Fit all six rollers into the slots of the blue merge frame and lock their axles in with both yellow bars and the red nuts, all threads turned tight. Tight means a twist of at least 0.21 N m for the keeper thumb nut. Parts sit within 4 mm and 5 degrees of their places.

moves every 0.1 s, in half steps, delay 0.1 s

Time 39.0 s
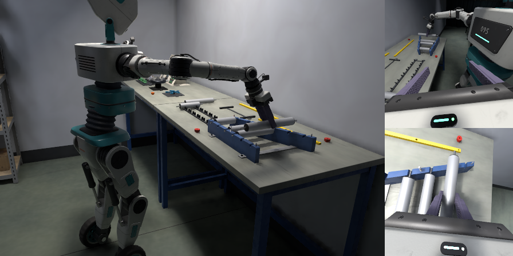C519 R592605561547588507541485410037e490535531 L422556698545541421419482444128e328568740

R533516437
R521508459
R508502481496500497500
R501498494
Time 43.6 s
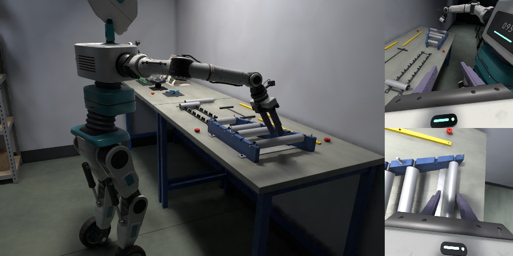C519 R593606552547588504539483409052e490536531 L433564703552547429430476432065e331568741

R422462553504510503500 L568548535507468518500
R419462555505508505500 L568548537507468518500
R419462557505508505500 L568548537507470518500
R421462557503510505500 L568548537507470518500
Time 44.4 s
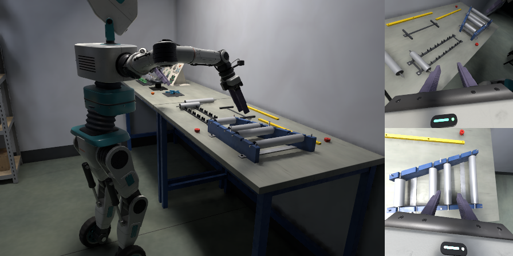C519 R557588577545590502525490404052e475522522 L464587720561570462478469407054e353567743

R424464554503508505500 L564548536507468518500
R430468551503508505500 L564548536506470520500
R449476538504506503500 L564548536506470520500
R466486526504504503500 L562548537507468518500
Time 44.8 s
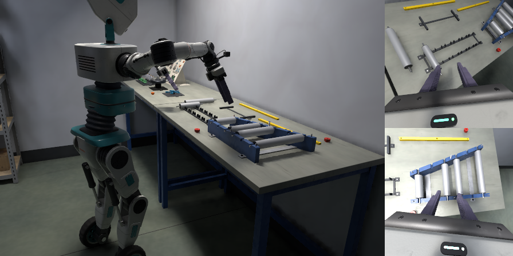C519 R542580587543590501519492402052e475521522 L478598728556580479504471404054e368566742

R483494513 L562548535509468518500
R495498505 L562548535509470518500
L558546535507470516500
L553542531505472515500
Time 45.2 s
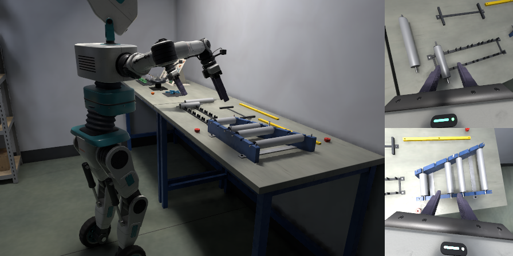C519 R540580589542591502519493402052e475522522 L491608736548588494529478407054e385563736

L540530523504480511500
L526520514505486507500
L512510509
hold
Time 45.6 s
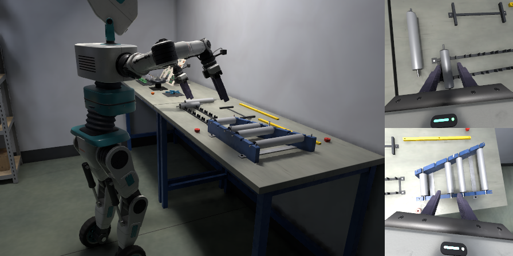C519 R540580589542591502519493402052e475522522 L497613739542591501540483410054e394561731

hold
L500500500500500500500
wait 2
L498520500
L498540500
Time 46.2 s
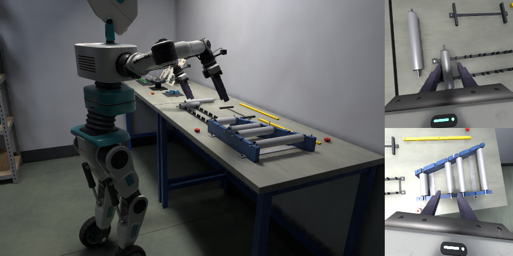C519 R540580589542591502519493402052e475522522 L497613739542591502541483410054e394561731

L498550502
L500548500500498500500
L500544500
L500536498
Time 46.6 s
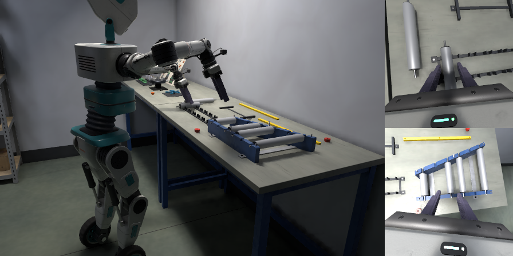C519 R540580589542591502519493402052e475522522 L497624739542591502541483411054e394566729

L500520500
L500506502
hold
L500500500500500500473
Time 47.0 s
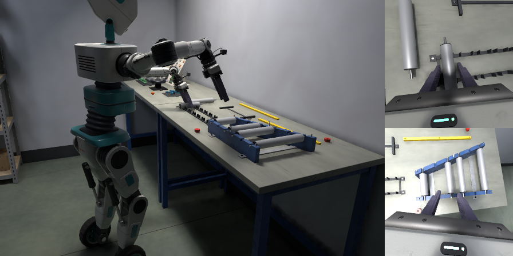C519 R540580589542591502519493402052e475522522 L497627739542591502541483411054e394567729

L500500500
hold
hold
hold
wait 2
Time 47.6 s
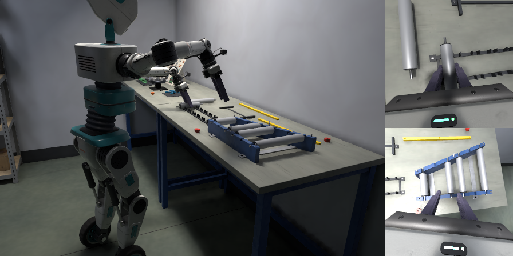C519 R540580589542591502519493402052e475522522 L497627739542591502541483411037e394567729

hold
L500484502
L498466500
L500444492500496500500
L498434479498490500500
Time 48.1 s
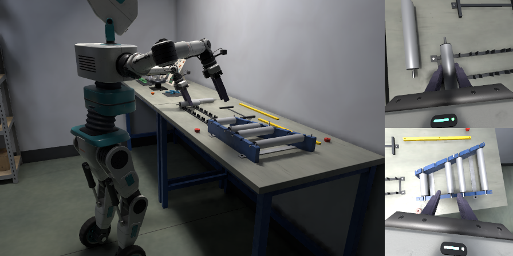C519 R540580589542591502519493402052e475522522 L496623739542591502542483411037e393566730

L497436467498480500500
L497446456498472500500
L494452448498470502500
L495452446498468502500
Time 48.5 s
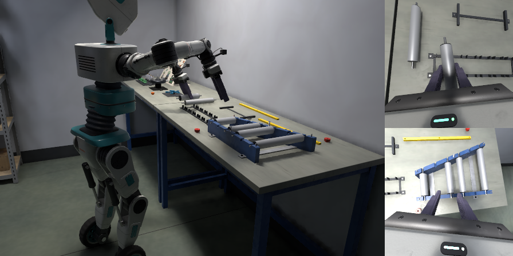C519 R540580589542591502519493402052e475522522 L496609730541591509558482421037e394560731

L494454448498470500500
L494460452498472500500
L495470464498480500500
L499480477498486500500
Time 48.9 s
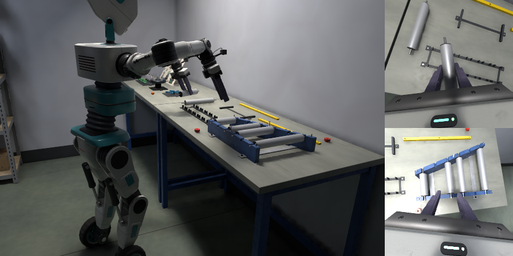C519 R540580589542591502519493402052e475522522 L495601720539591516572481434037e397558729

L498490489
hold
L500498500
hold
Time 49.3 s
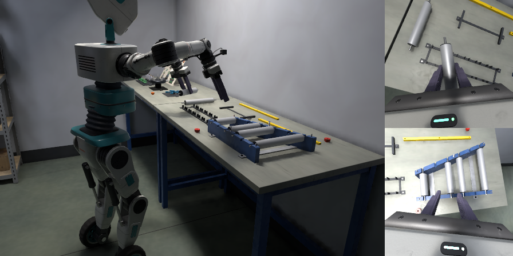C519 R540580589542591502519493402052e475522522 L494599718538591517575480437037e399557728

hold
B503500494
B508500483
B513500471
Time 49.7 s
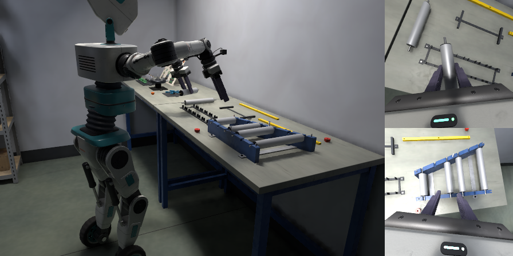C519 R540579587542591501517493402052e474522521 L497599717539591516574480435037e402557729

R502502498 B518499460
L502498498 B523499450
R500500498 B527499441
R500500498 B530498434
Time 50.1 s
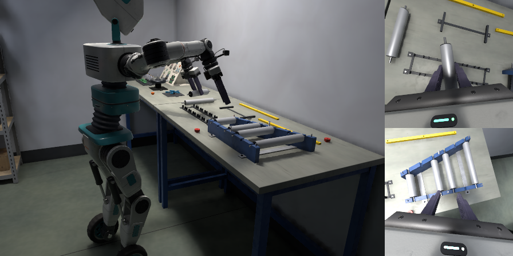C519 R541580573542591496504493400052e468522517 L515599708540591511565480427037e418557731

R498500498 B533498429
R498502498500502500500 L500498498 B534498425
B535497424
B535497424
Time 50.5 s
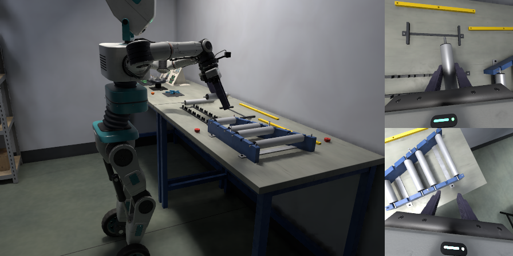C519 R538580549540591486482493402052e455521510 L542599686542591502547480414037e452557730

B533498427
B531498431
B529498437
R500498500 L498498500 B525499445
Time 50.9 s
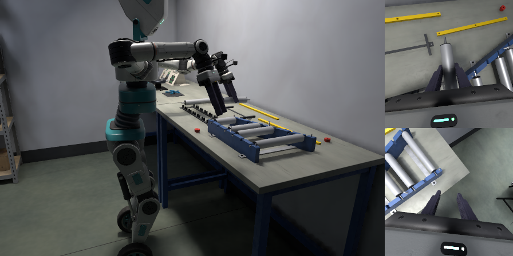C519 R529580524536591477459493409052e437521506 L566599655541591492525480405037e494557718

B520499454
B516499465
R500500500 L498496502 B511500476
B506500488
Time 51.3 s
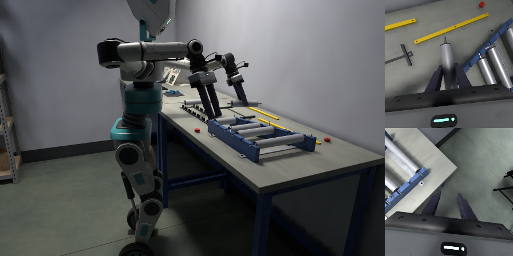C519 R523580513533591473449493414052e431521506 L574599640540591488515480403037e507557711

R502498502 L499498504 B501500491
R500498502500498500500 B499500479
R496500499 B500500463
R496500497500500500500 B501500455
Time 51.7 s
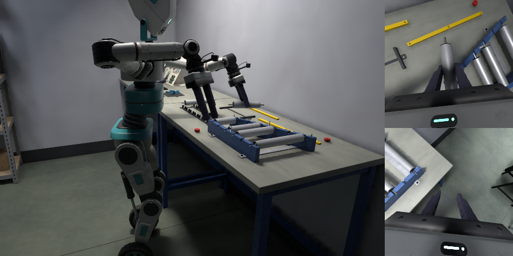C519 R515579507531591471444493418052e422522506 L575599630539591485508480402037e514557705

R498500498 L501498496 B500500460
R500500500 L500498500 B500500475
hold
R504500503 L501498504
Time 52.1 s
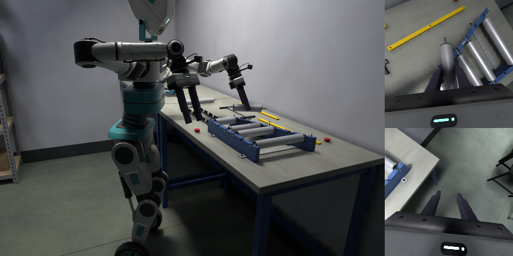C519 R503580500529591469437493423052e410521507 L573599618538591482500480402037e519557697

hold
hold
hold
hold
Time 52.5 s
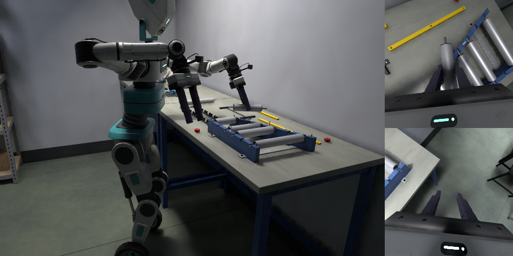C519 R504580500528591469437493422052e411522506 L574599619538591482500480402037e519557698

hold
L493502494498494500500
L482506488498488500500
L471512482498480498500
L464516476496474497500
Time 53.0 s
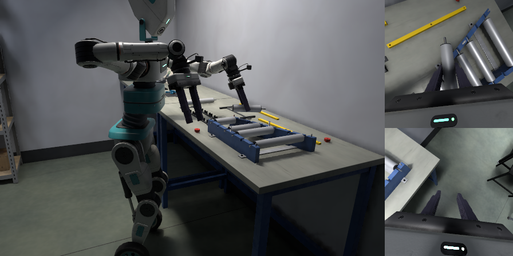C519 R504580500528591469437493422052e411522506 L572600617539591483505479402037e519558697

L457520471496470497500
L455522470496470499500
L457520469496470499500
L461518473496474497500
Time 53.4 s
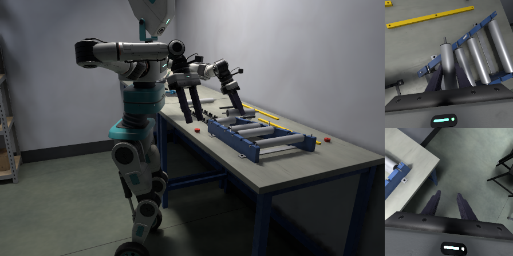C519 R504580500528591469437493422052e411522506 L563605611543589489525476406037e518561690

L470510479496480497500
L480506488498488500500
L491504494500494500500
L498500500500498500500
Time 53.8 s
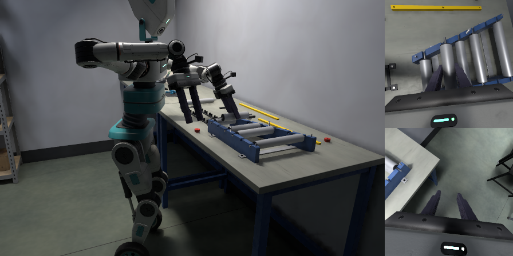C519 R504580500528591469437493422052e411522506 L557608607546589494539474412037e516564683

L500498500
hold
hold
L500514502
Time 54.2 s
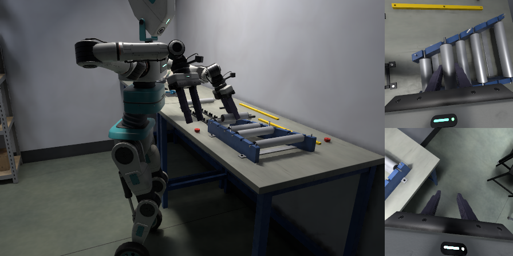C519 R504580500528591469437493422052e411522506 L556608606546589495540474412037e516564683

L500528502
L500534502
L498532500
L500530502500498500500
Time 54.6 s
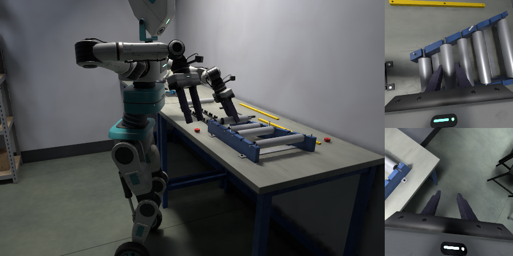C519 R504580500528591469437493422052e411522506 L556614607546589495540474412037e515567684

L500524500
L498514500
hold
hold
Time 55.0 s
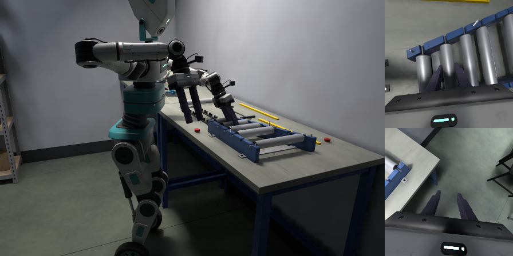C519 R504580500528591469437493422052e411522506 L556619607546589495541474412037e514569684

hold
L500500500500500500515
hold
hold
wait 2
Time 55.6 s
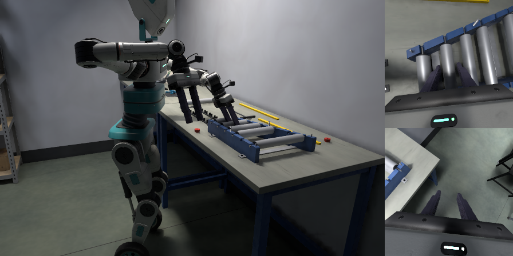C519 R504580500528591469437493422052e411522506 L556619607546589495541474412052e514569684

hold
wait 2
L500480500
L500456502
L497438514
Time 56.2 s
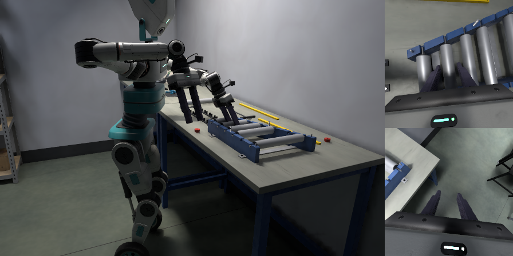C519 R504580500528591469437493422052e411522506 L556617607546589495541474412052e514568684

L493434533502500500500e519454524
L485446562505500503500e522452553
L479464590507500506500e518456579
L476476605507500506500e511466594
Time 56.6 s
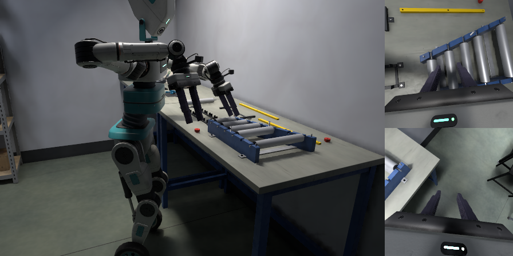C519 R504580500528591469437493422052e411522506 L554604614545589496541476412052e518560690

L473480609507500506500e504462597
L473484609509498506500e498452598
L473484609509498506500e490454598
L473486611509500506500e481460594
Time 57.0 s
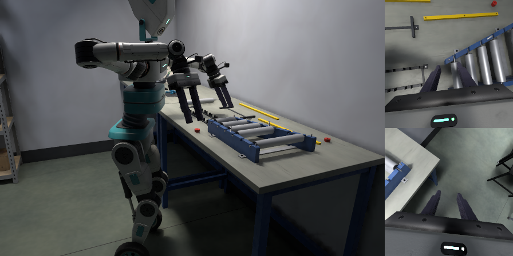C519 R504580500528591469437493422052e411522506 L548598640543590501541481411052e518549716

L473490611509500508500e472462594
L473490611507500507500e464470597
Re500504500 L471494610507500506500
L471496610509498506500
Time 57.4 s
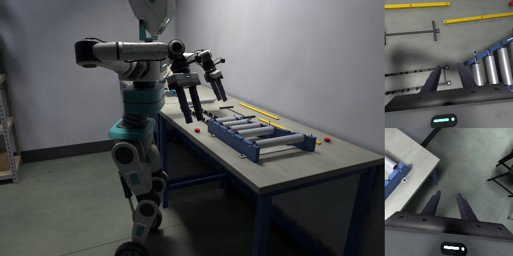C519 R504580500528591469437493422052e411523506 L542596664539592505541487410052e510543737

L473496611509498506500
L473500611509500508500
L473500611507500506500
L473502611507500506500
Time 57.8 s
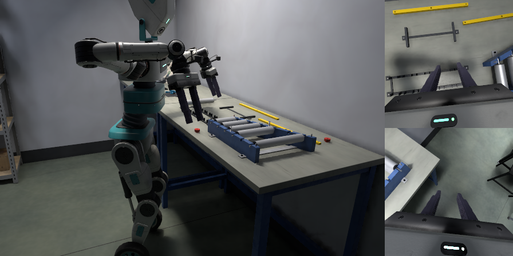C519 R504580500528591469437493422052e411522506 L537595685536593510542493409052e499542752

L473504609509500506500
L473506609509498506500
L473508609507498506500
L473512609507500506500
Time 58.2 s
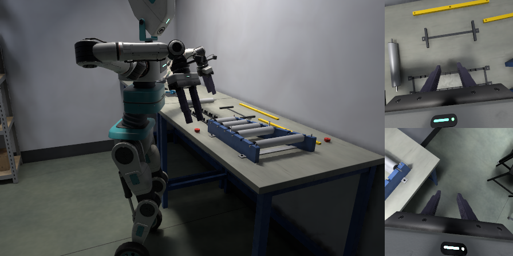C519 R504580500528591469437493422052e411522506 L530596712532594515542500409052e472542770

L473514609507500504500
L474518607507500504500
L474520607507500506500
L474524607509500506500
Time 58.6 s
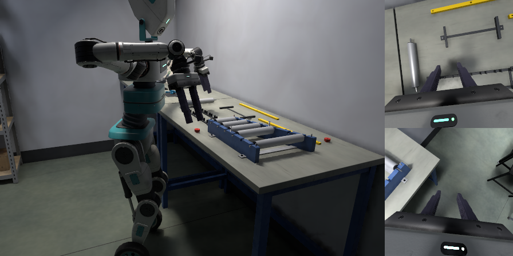C519 R504580500528591469437493422052e411522506 L524600736529594519542506409052e448540776

L474526607507500504500
L474530605507500504500
L475532603507500504500e438494493
L475530599507500504500
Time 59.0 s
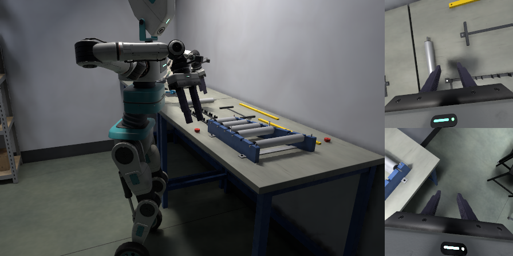C519 R504580500528591469437493422052e411522506 L518606759526594524541512410052e431537775

L477528591505498503500
L481522570505498503500
L488514547504500503500
L495506524
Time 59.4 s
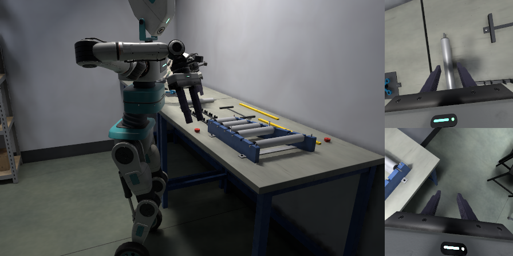C519 R504580500528591469437493422052e411521506 L513611777523593528541517410052e425536773

L499502506
hold
hold
hold
L500514500
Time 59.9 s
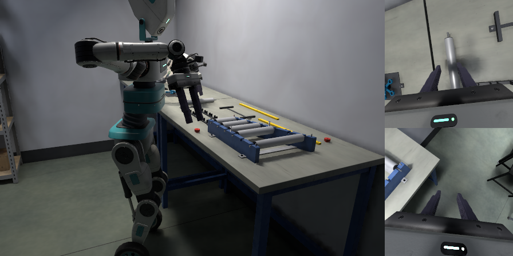C519 R504580500528591469437493422052e411521506 L513612778523593528541517410052e425536773

L500530500
L502540500502500500500
L502544500
L500544500
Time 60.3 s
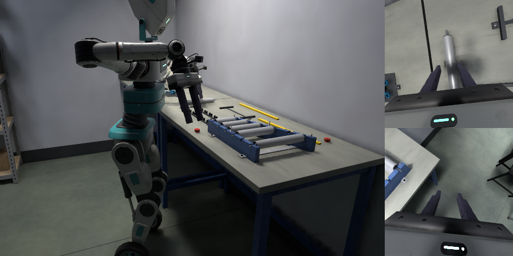C519 R504580500528591469437493422052e411521506 L513620779522593529541518411052e428536774

L500540500500500498500
L500534500
L500528500
L500516500
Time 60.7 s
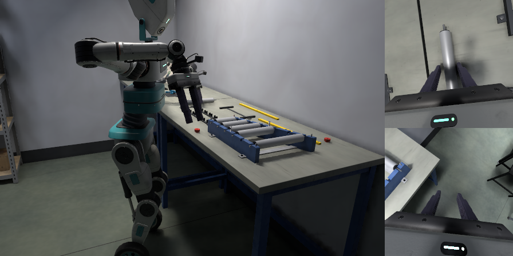C519 R504580500528591469437493422052e411521506 L513628779523593529541518411052e430536775

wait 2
L498500500500500500475
hold
L500500500
hold
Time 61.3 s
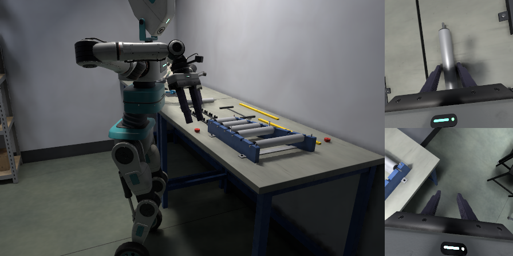C519 R504580500528591469437493422052e411521506 L513628779523593529541518411052e430536775

hold
hold
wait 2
L500480500
L503458496e486504497
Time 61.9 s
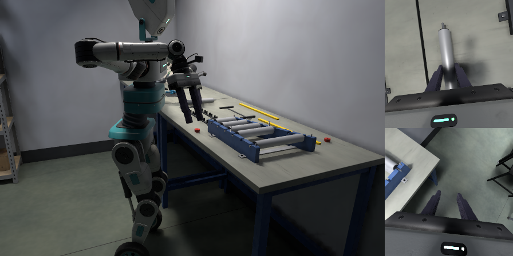C519 R504580500528591469437493422052e411521506 L513628779523593529541518411037e430536775

L518440483498496498500
L532432464497492495500
L551438443495488493500
L564448429495486493500
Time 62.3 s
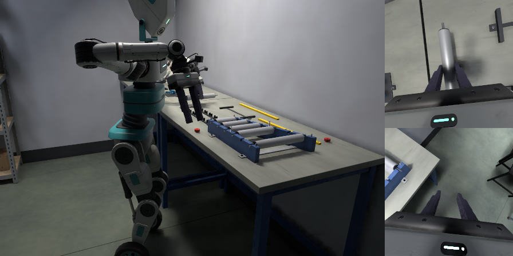C519 R504579500528591469437493422052e411522506 L518616773523593528545515412037e433538775

L566454426495486493500
L563458431494486491500
L547468449495490493500
L532478466497494495500
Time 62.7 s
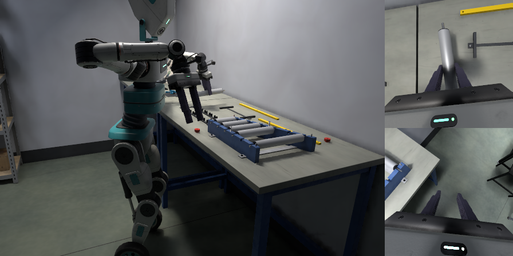C519 R504580500528591469437493423052e411522506 L532606758525593527555509417037e450541775

L514490482
L503496495
hold
hold
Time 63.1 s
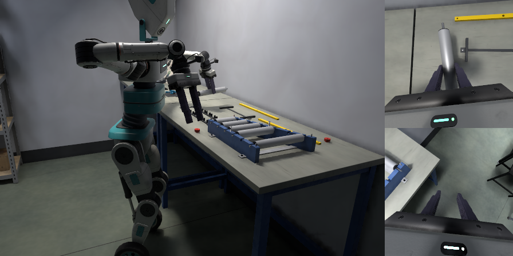C519 R504580500528591469437493422052e411522506 L534605755526593527557508418037e452541775

hold
B500500494
B500500483
L500496498 B500500470
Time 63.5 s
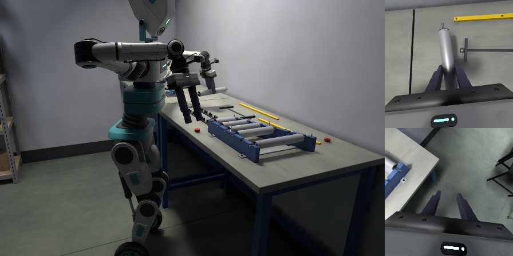C519 R502579499528591468436493423052e411522506 L536605754527593526556507417037e453541775

R498500498 L503496496 B500500458
B500500448
R496500497 B500500440
B500500433
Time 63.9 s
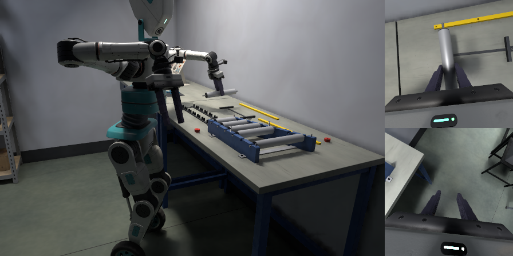C519 R479579489522591464425493435052e388522511 L553605734530593522542508409037e476541769

L500496498 B500500428
B500500425
B500500424
L498498500 B500500426
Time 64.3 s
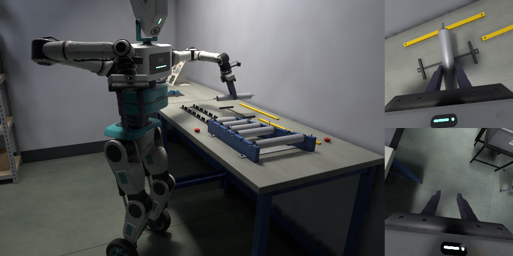C519 R448579481515591461413493451052e367522520 L570605707534593515523508403037e497541758

B500500430
B500500435
B500500443
B500500452
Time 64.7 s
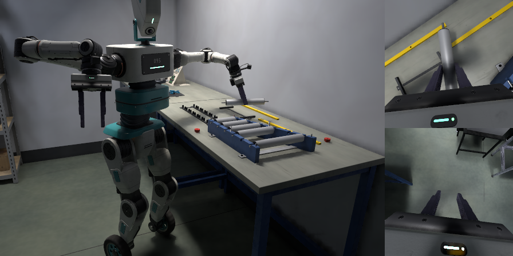C519 R414579480507591458405493470052e343522535 L581605676536593508502508400037e521541740

B500500462
R502500500 L500498502 B500500474
B500500486
R502500500 L499498504
